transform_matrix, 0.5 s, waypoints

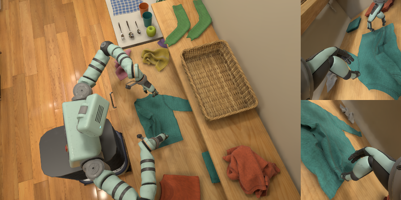R 503 -144 850, 0 1 -100, 95 31 0, 44, tips 12 11 104, 18 67 106, 3 68 105. L 520 117 962, 0 -1 -100, -74 67 0, 34, tips 13 -16 105, 18 -63 106, 3 -63 105. Base. Camera 414 -392 2130, 8 37 -93, 96 -28 -4
right matrix: -0.309 0.951 -0.004 0.503 0.951 0.309 0.005 -0.144 0.006 -0.002 -1.000 0.850; gripper: 0.044; thumb: 0.012 0.011 0.104; index: 0.018 0.067 0.106; middle: 0.003 0.068 0.105
left matrix: -0.668 -0.744 -0.003 0.520 -0.744 0.668 -0.007 0.117 0.007 -0.002 -1.000 0.962; gripper: 0.034; thumb: 0.013 -0.016 0.105; index: 0.018 -0.063 0.106; middle: 0.003 -0.063 0.105
base: 0.000 0.000 0.000

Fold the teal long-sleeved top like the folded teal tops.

right matrix: -0.270 0.963 -0.004 0.523 0.963 0.270 0.005 -0.145 0.006 -0.003 -1.000 0.856; gripper: 0.038; thumb: 0.013 0.014 0.104; index: 0.018 0.064 0.106; middle: 0.003 0.065 0.105
left matrix: -0.562 -0.827 -0.005 0.548 -0.827 0.562 -0.008 0.112 0.009 0.000 -1.000 0.948; gripper: 0.044; thumb: 0.013 -0.011 0.105; index: 0.018 -0.068 0.106; middle: 0.003 -0.068 0.105
